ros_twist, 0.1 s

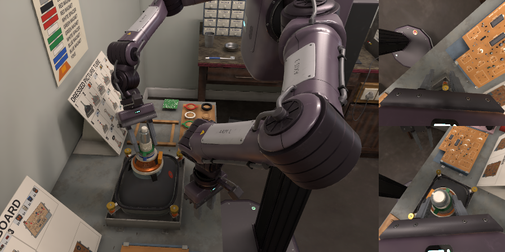R 427 88 224, -27 47 -84, 87 49 -1, 50. L 254 283 160, 0 -1 -100, 76 66 0, 38. Base. Camera 322 775 834, -3 -79 -61, -100 3 2

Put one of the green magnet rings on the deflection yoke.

right_twist: {linear: {x: 0.005, y: 0.002, z: -0.003}, angular: {x: 0.00, y: 0.00, z: 0.00}}
right_gripper: {position: 0.040}
left_twist: {linear: {x: 0.000, y: 0.000, z: 0.000}, angular: {x: 0.00, y: 0.00, z: 0.00}}
left_gripper: {position: 0.038}
cmd_vel: {linear: {x: 0.000, y: 0.000}, angular: {z: 0.00}}
